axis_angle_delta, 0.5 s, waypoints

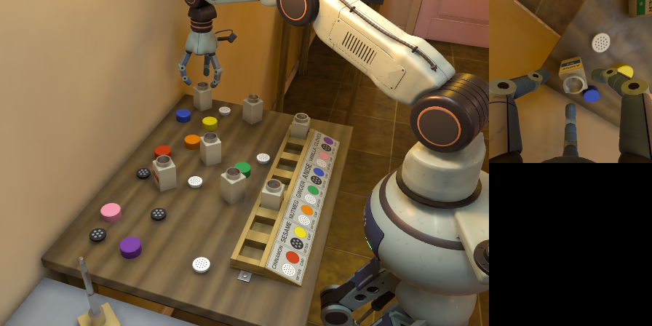R 505 -451 944, 0 0 -100, 13 99 0, 67, tips 0 -41 147, 35 21 147, -36 21 147. Base. Camera 351 750 1570, 1 -79 -61, -100 -5 4

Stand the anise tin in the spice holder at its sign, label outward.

position: 0.0 0.1 -2.7; rotation: 0.66 -0.75 0.06 0.5; gripper: 4.6; thumb: 0.0 1.1 0.0; index: -1.0 -0.6 0.0; middle: 0.9 -0.6 0.0
base: 0.0 0.0 0.0
